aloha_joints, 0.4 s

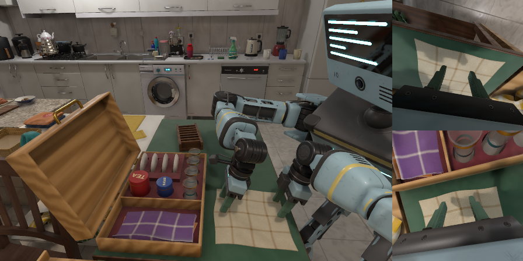R joints 135 38 -98 114 79 -91 -72, 526 -182 849, 27 -17 -95, -54 -84 -1, 53. L joints 132 6 -91 117 -100 82 -100, 384 -79 849, 24 -17 -95, 54 84 -1, 53. Torso joints 286. Base. Camera 849 241 1386, -42 -78 -46, -88 48 -1
[2.312, 0.096, -1.596, 2.039, -1.750, 1.430, -1.748, 0.48, 2.353, 0.667, -1.708, 1.987, 1.375, -1.584, -1.258, 0.48, 0.286, 0.000, 0.000, 0.000]

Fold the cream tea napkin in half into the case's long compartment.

[2.294, 0.090, -1.618, 2.028, -1.777, 1.416, -1.749, 0.48, 2.332, 0.666, -1.718, 1.981, 1.351, -1.570, -1.257, 0.48, 0.286, 0.000, 0.000, 0.000]
